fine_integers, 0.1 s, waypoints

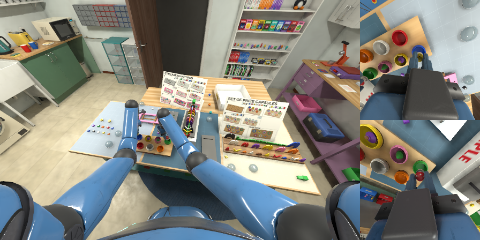R 579 92 919, 0 0 -100, 58 -82 0, 24. L 613 316 929, -15 14 -98, 70 72 0, 15. Base. Head 0 49. Camera 108 0 1630, 66 0 -75, 0 -100 0
57897,9234,91905,-29944,-9498,-49,2361,61335,31627,92931,-11119,-27358,-1055,1484,0,0,0,-19,8492

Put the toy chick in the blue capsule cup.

57927,9136,88328,-29934,-9542,-123,2249,61378,31718,92900,-11193,-27363,-1134,1314,8,66,0,-47,8492
